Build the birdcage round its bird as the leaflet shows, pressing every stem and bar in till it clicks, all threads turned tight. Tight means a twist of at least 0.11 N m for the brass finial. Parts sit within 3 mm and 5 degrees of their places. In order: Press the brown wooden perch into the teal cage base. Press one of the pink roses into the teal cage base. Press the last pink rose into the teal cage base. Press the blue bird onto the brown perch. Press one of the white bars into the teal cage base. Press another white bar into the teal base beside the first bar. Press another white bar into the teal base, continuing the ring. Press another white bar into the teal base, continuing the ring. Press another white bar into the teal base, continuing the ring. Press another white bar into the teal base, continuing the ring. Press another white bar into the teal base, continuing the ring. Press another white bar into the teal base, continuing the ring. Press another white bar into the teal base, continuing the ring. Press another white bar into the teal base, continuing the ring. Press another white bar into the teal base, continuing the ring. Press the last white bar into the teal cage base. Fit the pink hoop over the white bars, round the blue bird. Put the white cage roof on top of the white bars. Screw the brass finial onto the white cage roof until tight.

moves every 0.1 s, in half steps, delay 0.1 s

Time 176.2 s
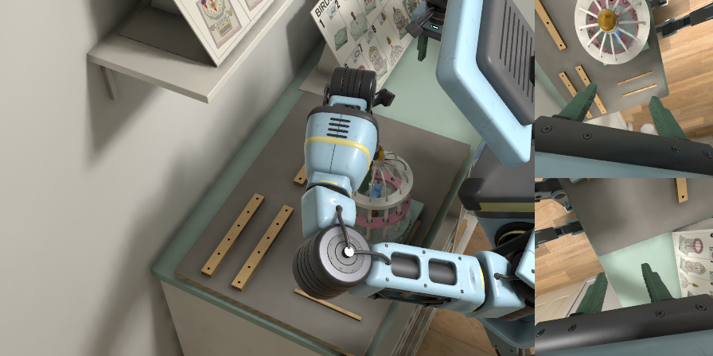C550 R571782567500600500419500559052e632749609 L518774481500600501546501411079e507736410

L437512415e507534418
L439512415e513530422
L439512415498500501500
L439512415
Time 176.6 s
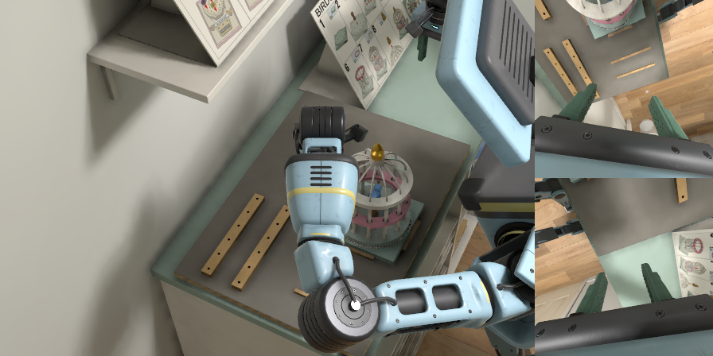C550 R571782567500600500419500559052e632750609 L504776463500600501546500411079e509743391

L439512417
L443512422
L454510437
L467506456
